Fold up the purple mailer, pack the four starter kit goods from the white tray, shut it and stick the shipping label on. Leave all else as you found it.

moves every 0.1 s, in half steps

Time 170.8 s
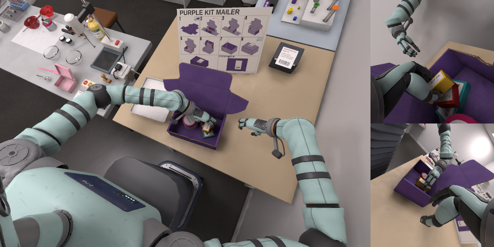C570 R537664296493600505419491558036t513515605i518564605m504564605e554611211 L499684311529595489411531534027t512481604i517442605m503442605e396627325

L498514500
L498506498
hold
hold
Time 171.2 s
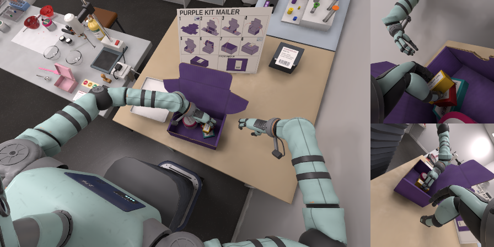C570 R537664296493600505419491558036t513515605i518564605m504564605e554611211 L499686311529595489411531534027t512481604i517442605m503442605e397629324

hold
hold
hold
L496494499
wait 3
Lt501494499i500503499m500501500
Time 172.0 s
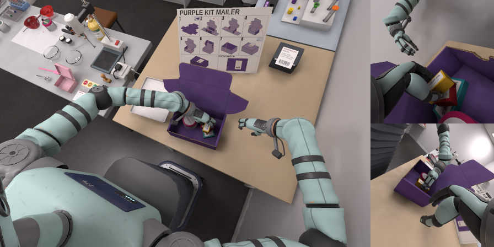C570 R537664296493600505419491558036t513515605i518564605m504564605e554611211 L499686311529595489411531534027t512481604i517442605m503442605e397629324

Lt500499500i500501500m500501500
Lt500501500i500499500m500499500
Lt500502500i500498500m500498500
Lt500502500i500498500m500497500
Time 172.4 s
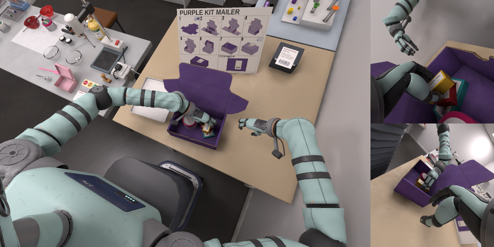C570 R537664296493600505419491558036t513515605i518564605m504564605e554611211 L499686311529595489411531534031t512484605i517440605m503440605e397629324

Lt500502500i500497500m500497500
Lt500502500
Li500497500m500498500
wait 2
L496474497t501500500
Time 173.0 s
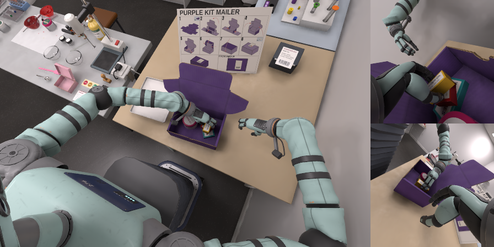C570 R537664296493600505419491558036t513515605i518564605m504564605e554611211 L499686311529595489411531534036t512486605i517437605m503437605e397629324

L496434497
R479498502499506494500 L479408502501498496500e477426538
R444500504501516484500 L447400513502494488500
R420498506504524478500 L420404526501488482500
